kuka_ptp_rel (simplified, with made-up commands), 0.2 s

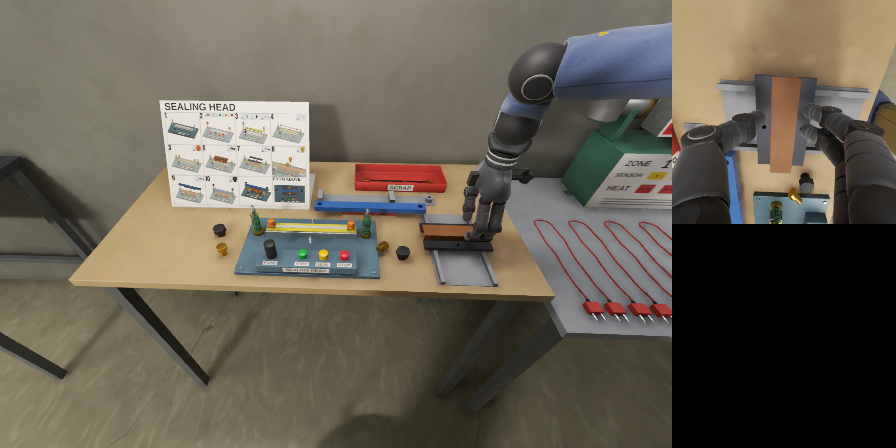R joints 128 56 -133 120 -72 13 -25, 641 -390 66, 0 0 -100, -99 12 0, 47, tips 0 -36 176, 15 34 178, -15 34 178. Torso joints 603. Base. Head -4 43. Camera 137 -13 573, 72 -5 -69, -7 -100 0

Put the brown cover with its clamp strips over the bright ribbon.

PTP_REL {A1 -1.17, A2 0.06, A3 -0.08, A4 -0.02, A5 0.66, A6 -1.06, A7 0.05}
GRIP(48.2)
